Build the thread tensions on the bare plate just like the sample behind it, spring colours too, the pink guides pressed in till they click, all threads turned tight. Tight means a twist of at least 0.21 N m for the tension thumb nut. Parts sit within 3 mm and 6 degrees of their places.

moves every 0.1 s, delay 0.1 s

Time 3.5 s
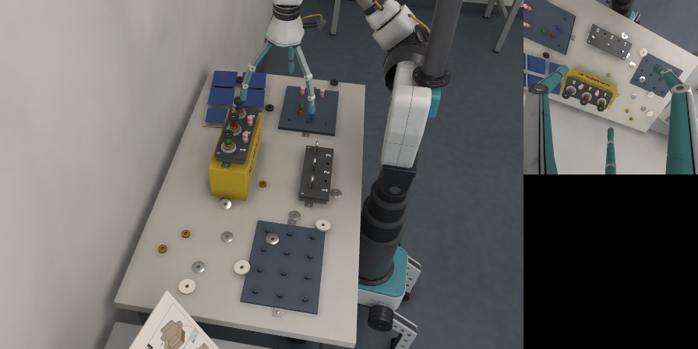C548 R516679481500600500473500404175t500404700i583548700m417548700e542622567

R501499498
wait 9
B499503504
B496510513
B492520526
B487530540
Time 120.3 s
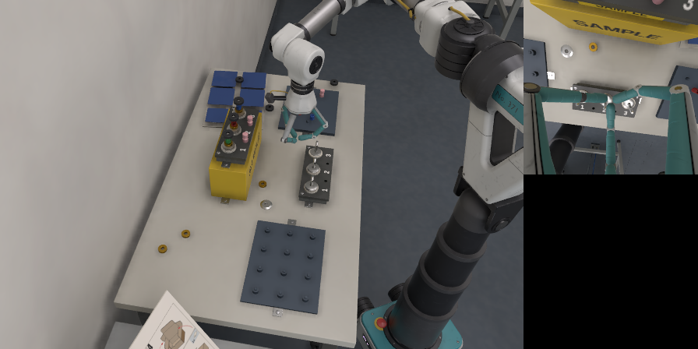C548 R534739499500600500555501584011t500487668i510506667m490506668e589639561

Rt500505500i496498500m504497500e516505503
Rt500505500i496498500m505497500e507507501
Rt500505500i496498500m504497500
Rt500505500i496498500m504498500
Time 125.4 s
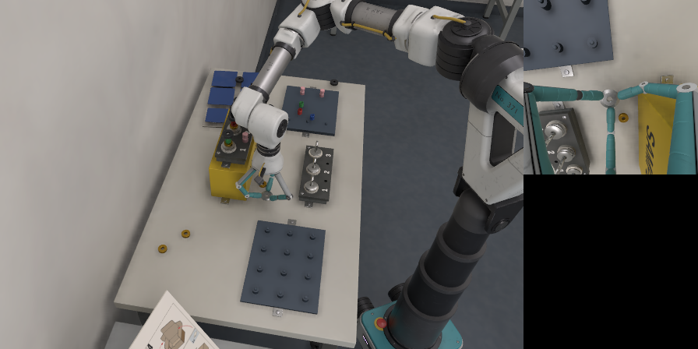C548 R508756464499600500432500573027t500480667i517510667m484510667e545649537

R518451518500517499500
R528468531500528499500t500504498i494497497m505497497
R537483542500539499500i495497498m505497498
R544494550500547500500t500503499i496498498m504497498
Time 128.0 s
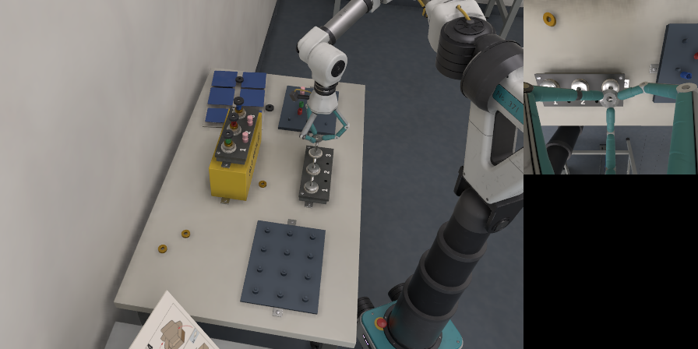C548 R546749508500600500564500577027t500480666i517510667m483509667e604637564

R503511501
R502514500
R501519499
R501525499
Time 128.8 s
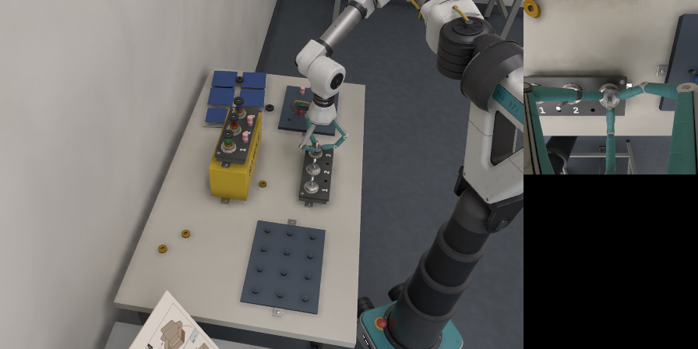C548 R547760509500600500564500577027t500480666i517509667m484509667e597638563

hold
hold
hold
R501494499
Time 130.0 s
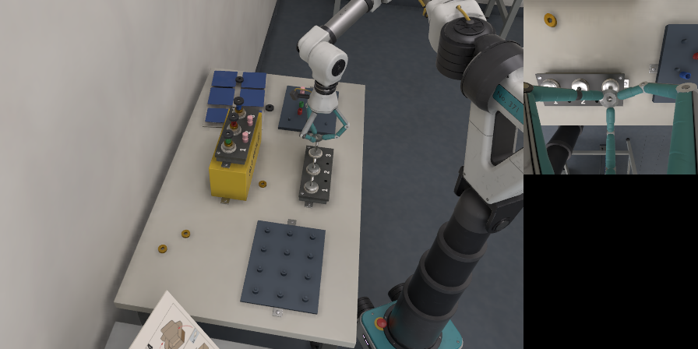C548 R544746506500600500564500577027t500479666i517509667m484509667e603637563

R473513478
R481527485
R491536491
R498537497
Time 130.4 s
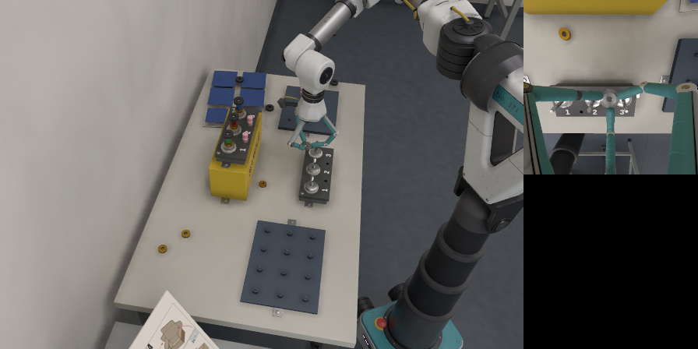C548 R537755502500600500564500577027t500479666i517509667m484509668e589640561

R500532498
R501521499t500505497m503496498
R501511499
hold
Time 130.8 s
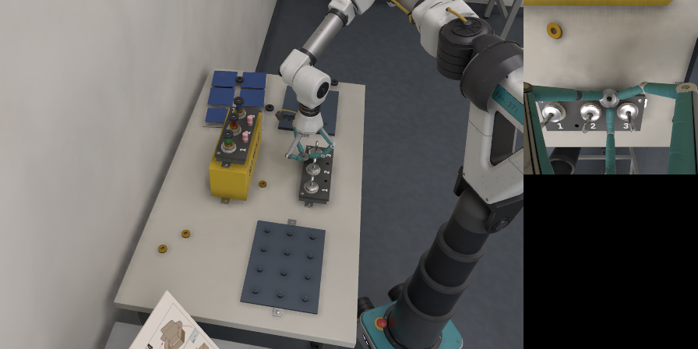C548 R537762501500600500564500577027t500479666i517509667m484509667e584641560

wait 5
R502498499
hold
hold
hold
R501501500
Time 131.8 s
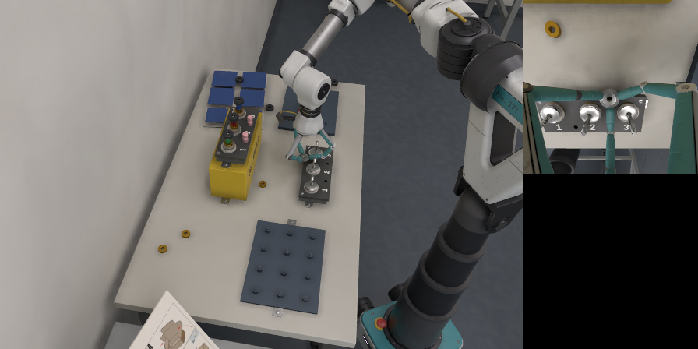C548 R537762501500600500564500577027t500479666i517509667m484509667e584641560

R501503500
R501505500
R501505499
R500504499
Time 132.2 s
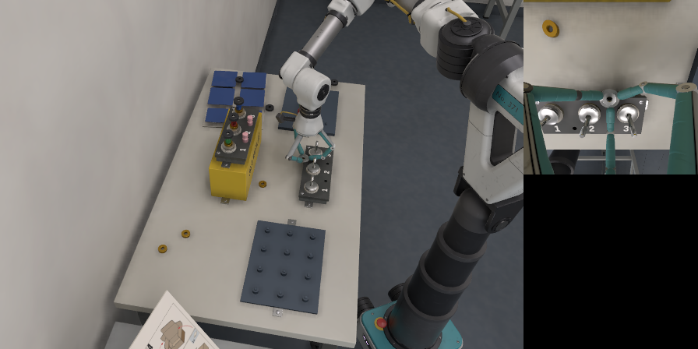C548 R537764502500600500564500577027t500479666i517509667m484509667e583641560

hold
hold
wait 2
Rt500503499i498498499m501498499
Rt500500501i499500500m501500500
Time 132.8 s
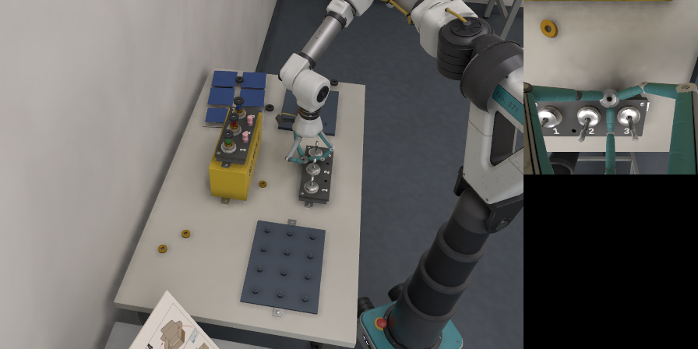C548 R537764502500600500564500577027t500479666i517509667m483509667e583641559

Rt500499500i501501500m499500500
Rt500498500i502501500m498501500
Rt500497500i503501500m497502500
Rt500497500i503502500m497502500
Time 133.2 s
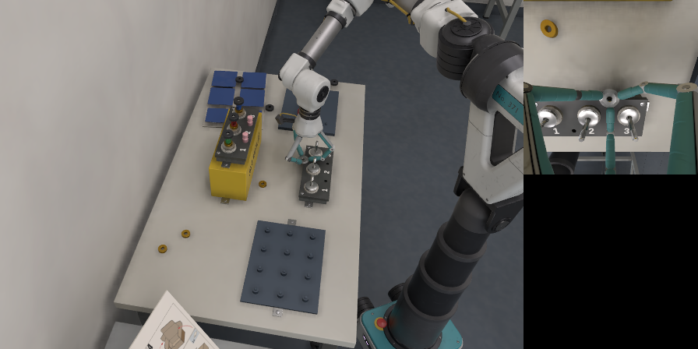C548 R537764502500600500564500577031t500477666i519510668m482510668e583641559

Rt500493503i507504500m492505500
Rt500494501i506504500
hold
Rm499501500
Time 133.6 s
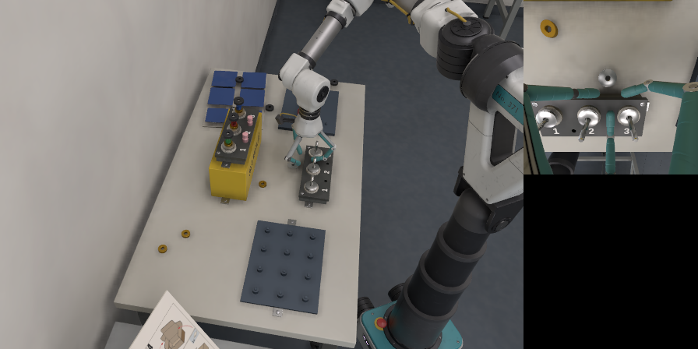C548 R537764502500600500564500577047t500471668i526514668m474515668e583641559

hold
hold
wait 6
R501484499500497500500t500501500i499500500m501500500
R499470499500491500500t500504498i495498498m504498498
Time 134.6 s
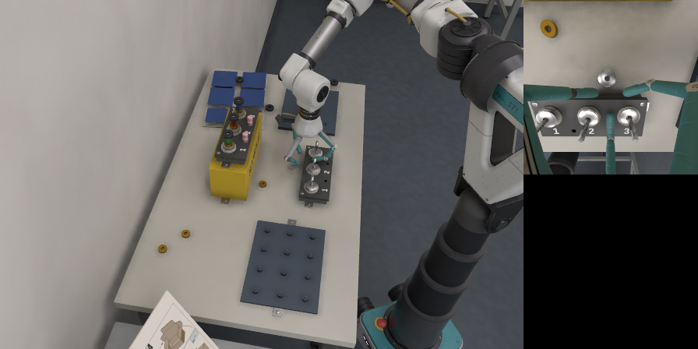C548 R537764502500600500564500577047t500470667i526514668m474515668e583641559

R493460499501474501500t500502500i498499500m502499500e520495506
R488461500501457501500t500501500i498499500m502499500e515497504
R484471500502443501500t500504499i496498499m504497499e506499501
R481483501503437501500t500501500i499499500m501499500e498501499
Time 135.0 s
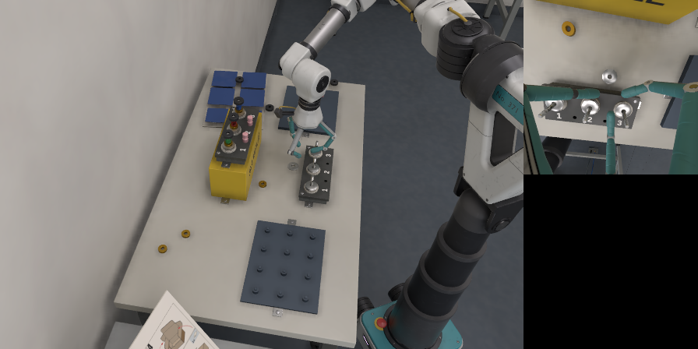C548 R534752502499600501531500595039t500474667i522513667m478513667e587640561

R481494501503434501500t500500501i501500501
R481501501504434501500i502501501
R481504500504433500500
R481506500504433500500
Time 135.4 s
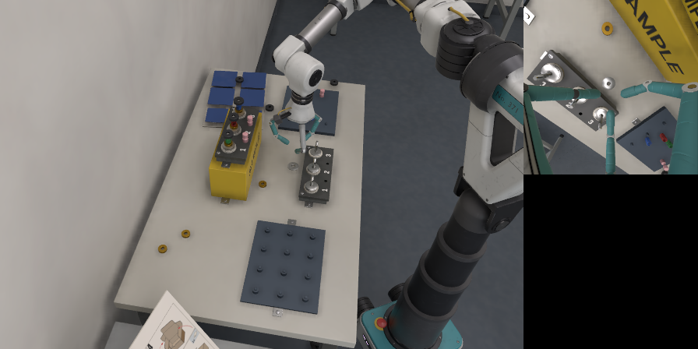C548 R528751503497600502469497595039t500474668i523513668m478513667e584640560

R480508500504433500500
R481510500504435500500
R483514500504442500500
R487516500504452500500
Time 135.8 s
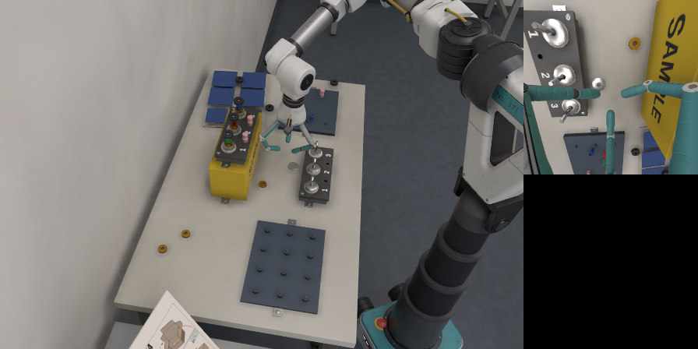C548 R521754503495600504414494550039t500474668i523513668m478513667e578641558

R492513500503469500500
R497507500502483500500
hold
hold
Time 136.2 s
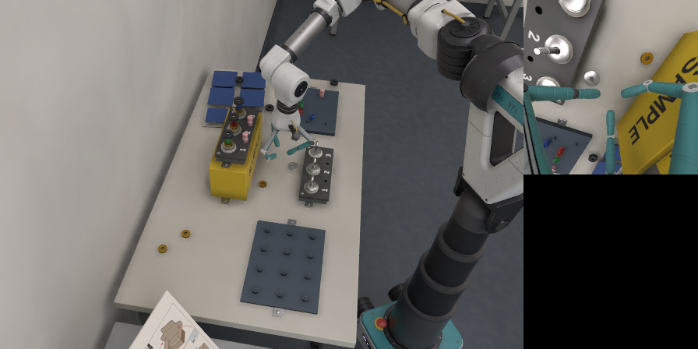C548 R518758503494600505402493518039t500474668i523513668m478513667e575642557

hold
hold
Rt500494504i505503504m495503504
Rt500491517i510506519m490506519
Rt500488529i509505529m491505529
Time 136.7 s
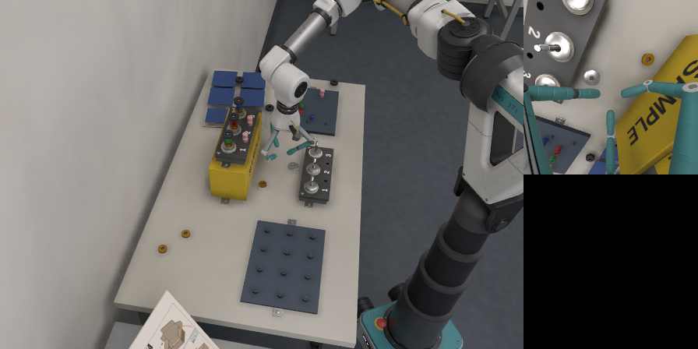C548 R518758503494600505402493517047t500470671i526515671m475514670e575642557

Rt500490523i507504522m493504522
Rt500495511i507504512m493504512
Rt500494504
hold
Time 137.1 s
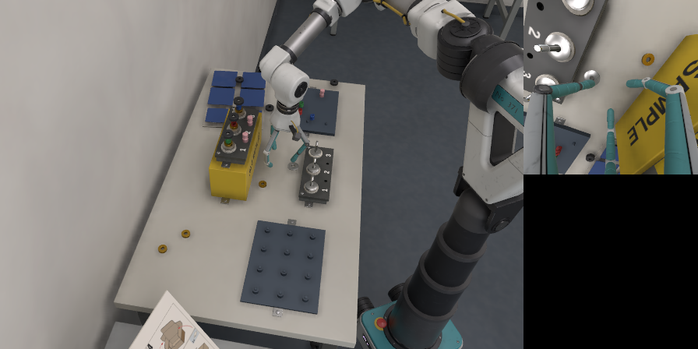C548 R518758503494600505402493517074t500458698i539522698m462522698e575642557

Rt500497501m499501501
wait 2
R500502499
R499508498
R499513498
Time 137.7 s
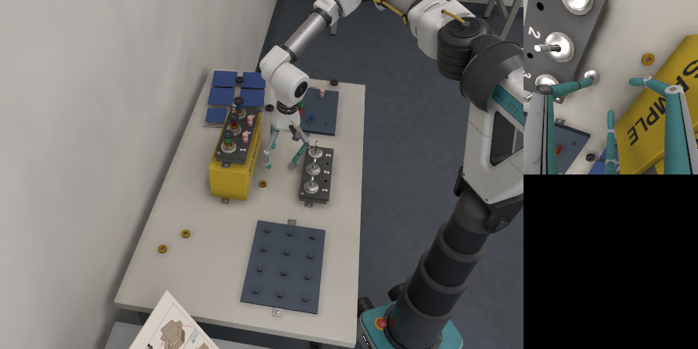C548 R518759503494600505402493517080t500454699i541523699m460523699e575643556

R500513498
R500510499
hold
R498502500
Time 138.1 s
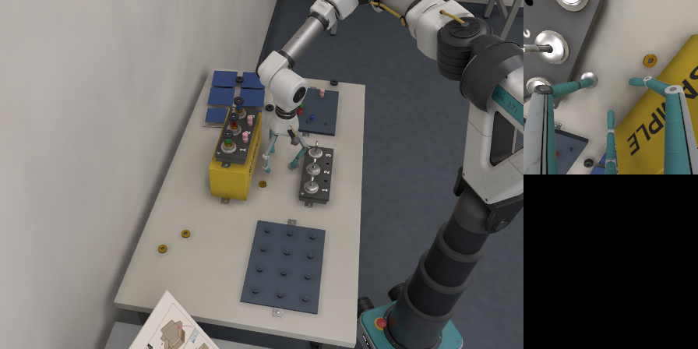C548 R518763503494600505402493517080t500454699i541523699m460523699e573644556

R491500501
R488499501
R490497501
R497495500
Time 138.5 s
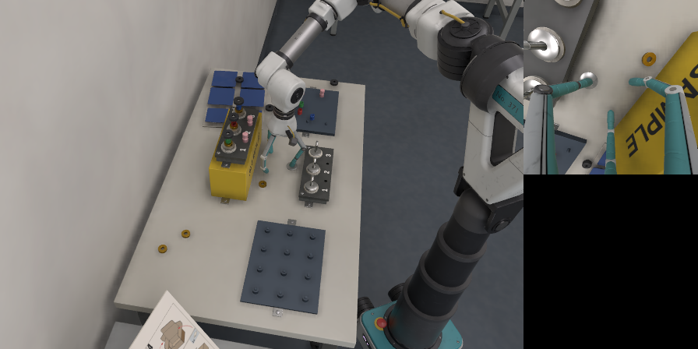C548 R515763503494600505402494517081t500453699i541523699m460523699e571644555

R503492499
R509490498
R515489497
R517491496
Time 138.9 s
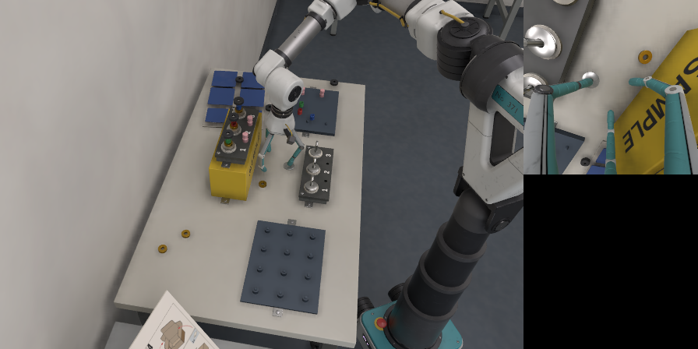C548 R515761503494600505402493517081t500454699i541523699m460523699e573643556

hold
hold
hold
hold
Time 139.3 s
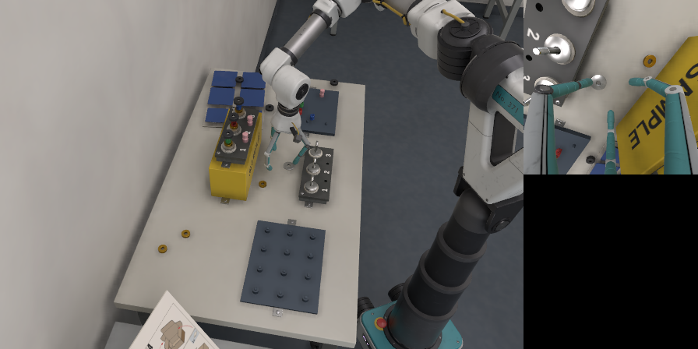C548 R519760503494600505402493517081t500454699i541523699m460523699e575643556

Rt500503500i497499500m502499500
Rt500508488i493496489m507496489
Rt500512477i490494478m510494478
Rt500512471i490494471m510494471
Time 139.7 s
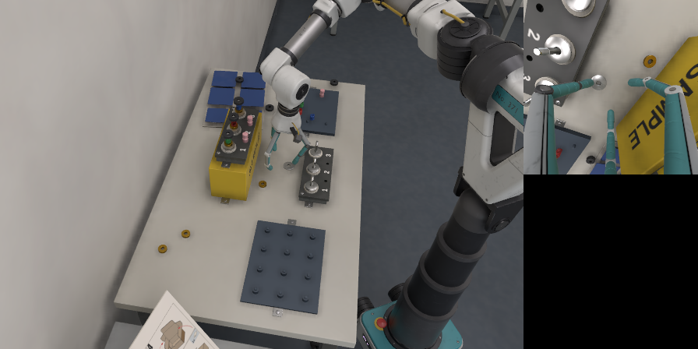C548 R519760503494600505402493517066t500461692i534520693m466520693e575643556

Rt500511481i491495480m509495480
Rt500505498i494497498m506497498
Rt500500499i500500498m500500498
Rt500501498i499500497m501500497
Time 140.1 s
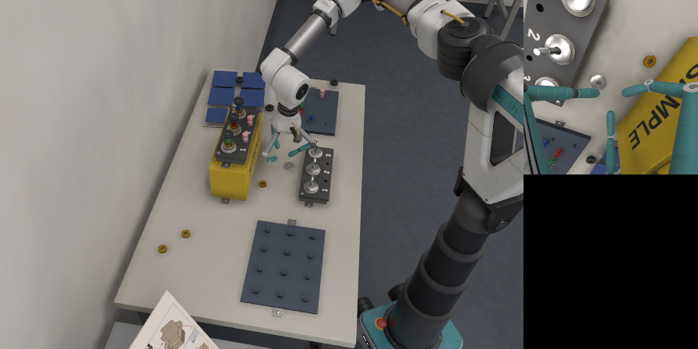C548 R519760503494600505402493517042t500472671i523514672m477514672e575643556

Rt500501496i500500495m500500495
Rt500502499i499499499m501499499
R502498499500502500500
R504497499499512500500
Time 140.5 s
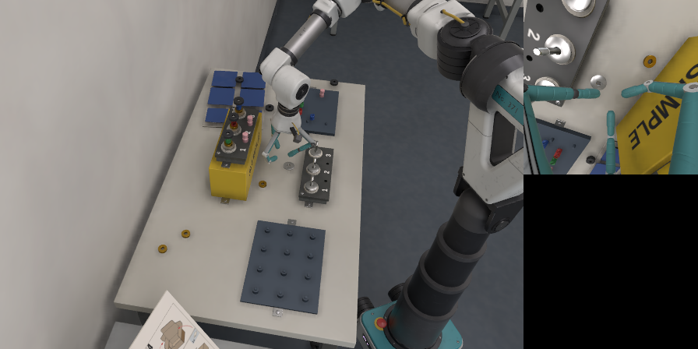C548 R519760503494600505402493517040t500474668i523513667m477513668e575643556

R507495499497524500500
R510494499496538499500
R512494499495548499500
R513497498496555498500
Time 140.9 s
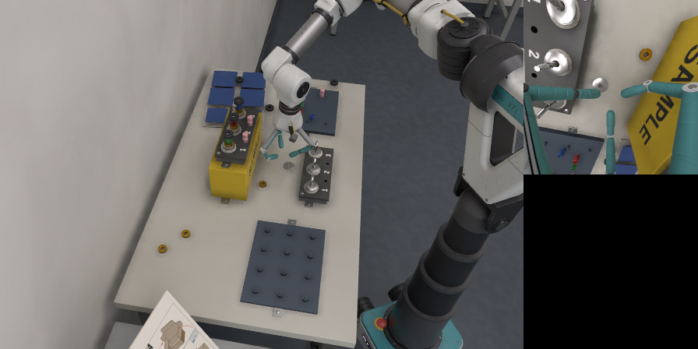C548 R521758502496600503413495549040t500474668i523513668m477513668e577642557

R513503498496556498500
R512512498497548498500
R509519499498536498500
R506517499499521499500
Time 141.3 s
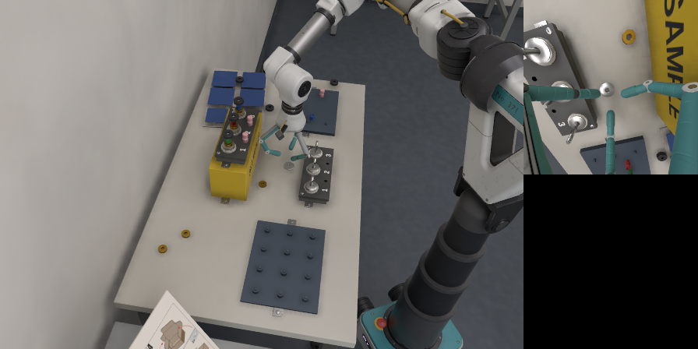C548 R525761502499600501451499587040t500474668i523513668m477513668e577642557

R503510499499510499500
hold
hold
hold
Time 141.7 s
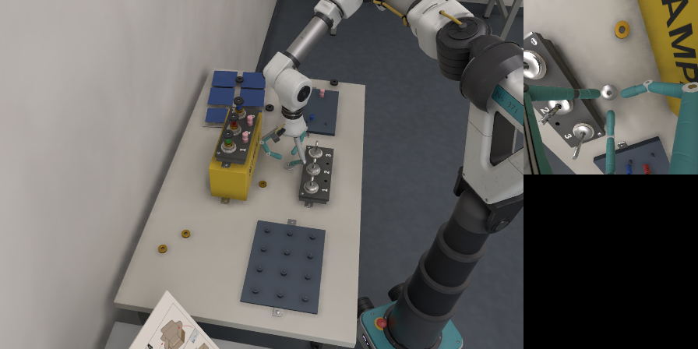C548 R525764502500600500459500591040t500474668i523513668m477513668e576643557

hold
R502506499
R503512498
R503518498
R502518498
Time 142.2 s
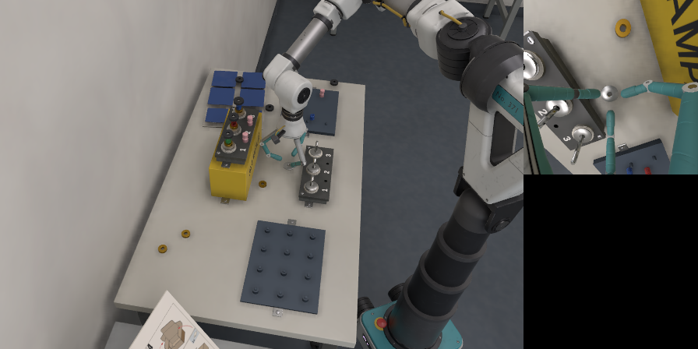C548 R526767502500600500459500591040t500474668i523513668m477513668e574643556

R501516499
R501512500
R502507499
hold
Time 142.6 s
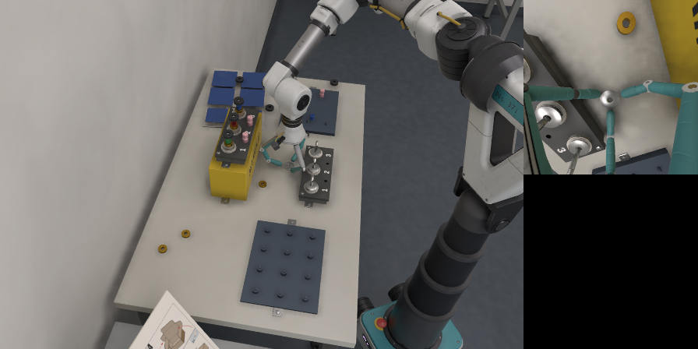C548 R526772502501600500459500591039t500474667i523513668m477513668e572645555

hold
hold
Rt500504501i496498500m505498500
hold
R501500500t500505500i496498500m504497500
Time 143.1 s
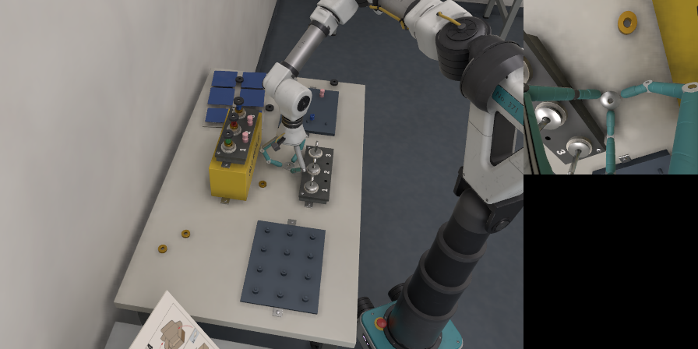C548 R526772501500600500459500591032t500478667i520511668m481512668e572645555

Rt500505500i496498500m504497500
Rt500505500i499500500m500499500
Rt500501499i497499498m503499498
Rt500502498i495497497m505497497
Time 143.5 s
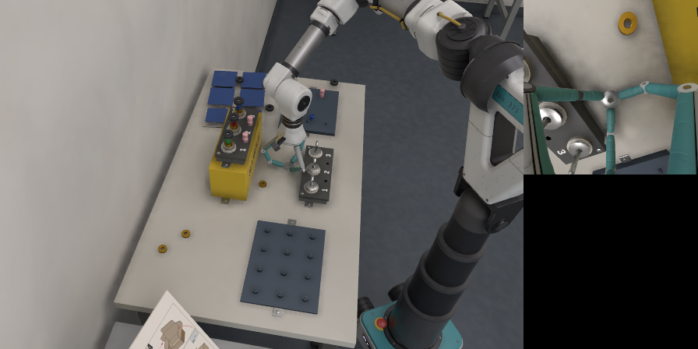C548 R526772501500600500459500591028t500482667i518511667m482511668e572645555

hold
R501496500
R502488499500501500500
R505474500500506500500
R510458502500515501500t500503499i495498498m505497498
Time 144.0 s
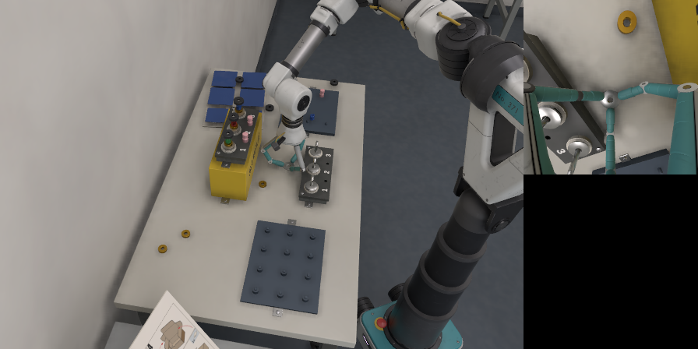C548 R526770502500600500460500592027t500481666i518510667m482510667e573644556

R520447505500528500500t500504498i494497497m506497497
R529444508500541500500
R537450511500553500500t500505498i493496497m507496497e553477515
R542462512500561500500e555480513
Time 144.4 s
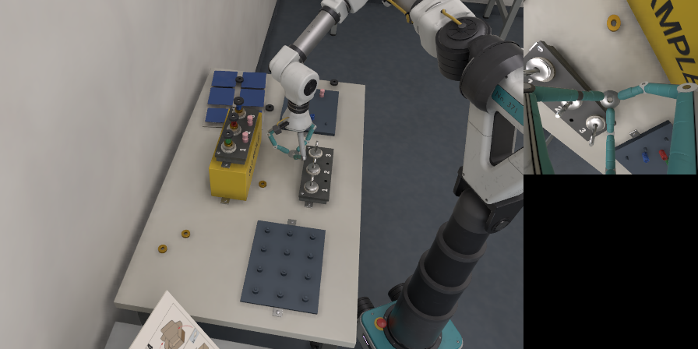C548 R533753504500600500497500600027t500481666i518510667m482510667e587637561

R542477512500562499500e550485510
R538491511500556499500
R528499508500542499500
R516501504500525500500
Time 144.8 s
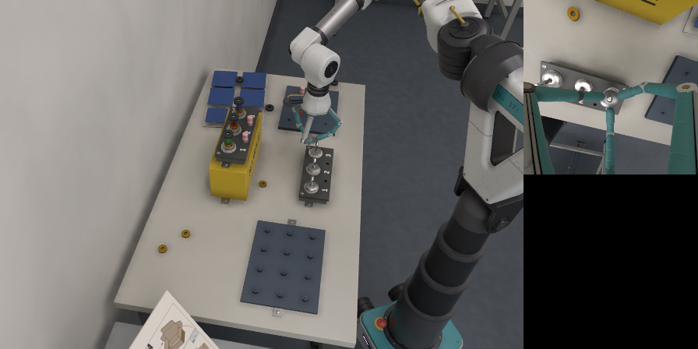C548 R544748507500600500552500586026t500482666i517509667m482509667e600633563

hold
Rt500504499i494497498m506497498
Rt500504499m505498499
R501499499t500498503i502501504m499501504
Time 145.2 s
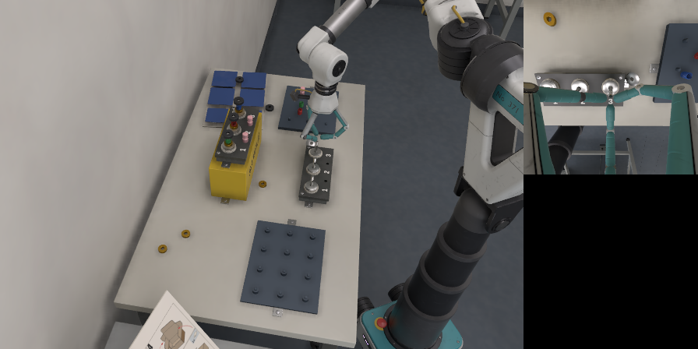C548 R547749508500600500564500577010t500487664i510505663m490505664e602632563

Rt500501503i499500504m501500504
Rm502499503
Rt500504501i496498501
Rt500504500i496498500m504498500
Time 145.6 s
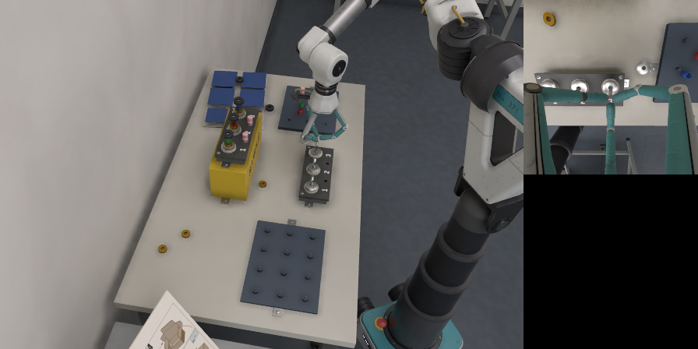C548 R547749508500600500564500577006t500489667i508505667m493504667e602632563

Rt500505500i496497500m504498500
R500499500500502500500t500497500i503502500m496502500
R499499505500512500500t500490500i509505500m490506500
R497499510500525500500t500485500i514508500m486508500
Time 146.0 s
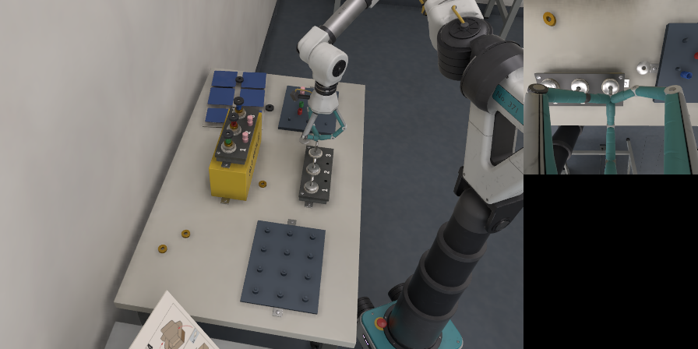C548 R547749509500600500565500576005t500490667i508504668m493504668e602632563

R496500517500539500500t500487500i513508500m487507500
R494501522500550500500t500492500i508505500e512501501
R493502526500557500500m496502500e513501501
R492504527500560500500e511503501
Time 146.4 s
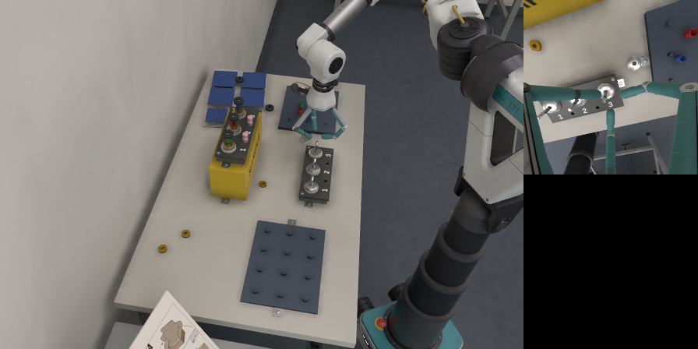C548 R545749514500600500590500543038t500475667i522513668m478512668e605632563

R493507527500561500500e509502501
R492510528500561500500e504504500
R492519528500560500500e498505500
R492528527500558500500e491506500
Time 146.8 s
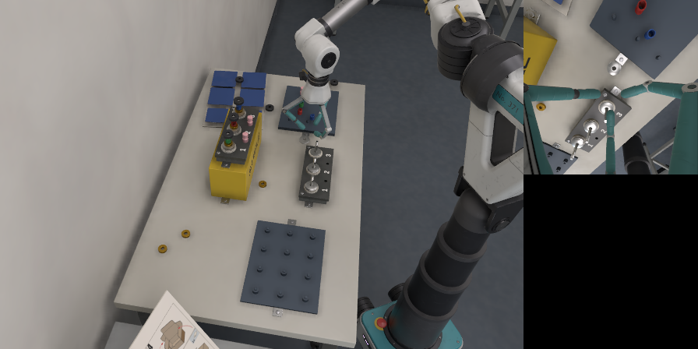C548 R542752523500600500598500478039t500474667i522513668m477513668e607633564

R494534522500549500500e484509499
R496533516501537500500e483510499
R498523509501522500500e486506499
Re491504499
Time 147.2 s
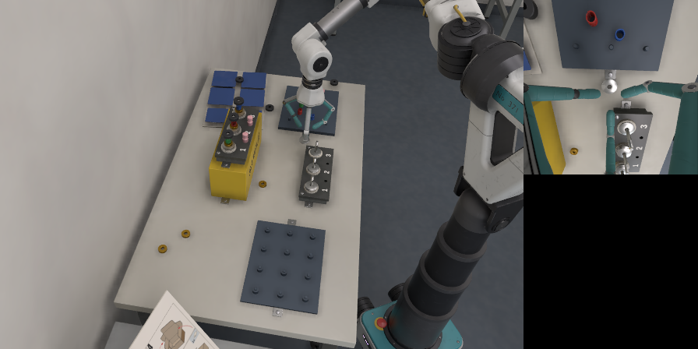C548 R540763531500600500572500431039t500474667i522513668m477513668e603635563

hold
hold
R501499499
hold
R500503498
